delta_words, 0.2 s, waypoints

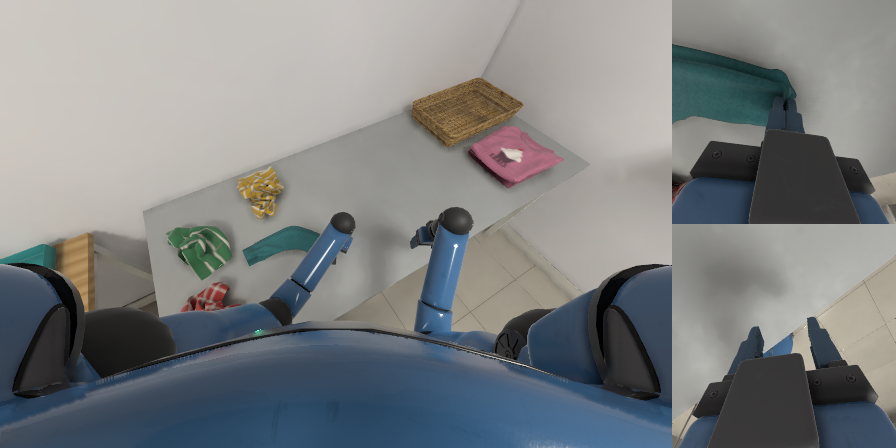R 302 707 326, 0 98 18, 100 0 0, 60. L -7 809 350, -13 99 5, 90 14 -41, 5. Base. Head 0 60. Camera 1626, 0 87 50, 100 0 0

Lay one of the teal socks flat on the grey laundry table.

R right 0 L left 1 up 3 tipnear 1 tipright 1 open 1 B500500500
